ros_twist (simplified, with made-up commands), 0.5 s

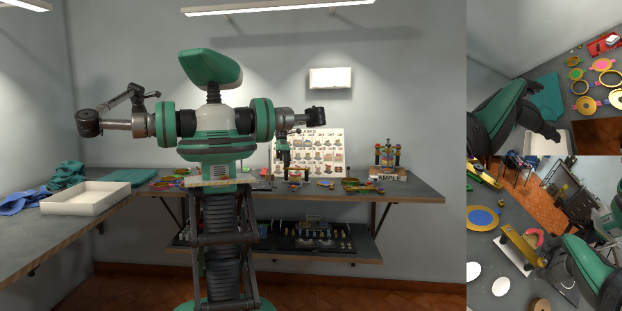R 362 -408 106, 1 1 -100, -99 13 -1, 22, tips 15 28 124, 24 64 125, 7 66 125, -10 40 66, -22 39 59. L 398 332 336, 0 1 -100, -100 -1 0, 96, tips 15 12 123, 21 -106 124, 4 -106 125, -13 -107 122, -28 -104 102. Base. Camera -1461 141 523, 97 -14 -19, -15 -99 -3

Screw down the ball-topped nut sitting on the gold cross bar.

right_twist: {linear: {x: 0.003, y: -0.001, z: -0.001}, angular: {x: 0.00, y: 0.00, z: -0.42}}
right_gripper: {position: 0.003}
right_thumb: {thumb_x: 0.002, thumb_y: 0.024, thumb_z: -0.007}
right_index: {index_x: -0.003, index_y: -0.012, index_z: -0.004}
right_middle: {middle_x: -0.001, middle_y: -0.007, middle_z: -0.004}
right_ring: {ring_x: 0.000, ring_y: 0.000, ring_z: -0.006}
right_little: {little_x: 0.002, little_y: 0.000, little_z: -0.006}
left_twist: {linear: {x: 0.000, y: 0.000, z: 0.000}, angular: {x: 0.00, y: 0.00, z: 0.00}}
left_gripper: {position: 0.096}
left_thumb: {thumb_x: 0.000, thumb_y: 0.000, thumb_z: 0.000}
left_index: {index_x: 0.000, index_y: 0.000, index_z: 0.000}
left_middle: {middle_x: 0.000, middle_y: 0.000, middle_z: 0.000}
left_ring: {ring_x: 0.000, ring_y: 0.000, ring_z: 0.000}
left_little: {little_x: 0.000, little_y: 0.000, little_z: 0.000}
cmd_vel: {linear: {x: 0.000, y: 0.000}, angular: {z: 0.000}}
